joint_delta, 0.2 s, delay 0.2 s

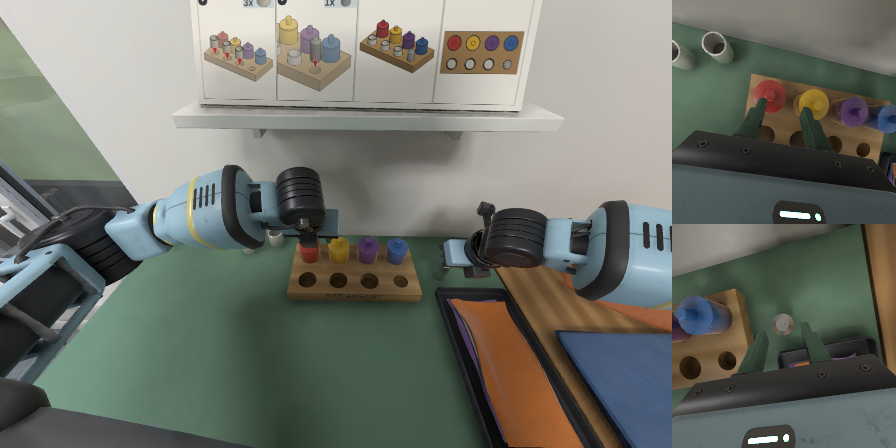R joints 123 47 -110 112 62 -62 68, 562 -212 81, 47 5 -88, 11 -99 0, 46. L joints 103 30 -77 108 -126 94 -102, 558 111 124, 46 4 -88, 9 -100 1, 47. Torso joints 413. Base. Head 8 42. Camera 193 12 506, 74 10 -67, 14 -99 0

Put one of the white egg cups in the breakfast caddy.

R500500500499500500500500 L488618511559513476465504 B500500500 E500500
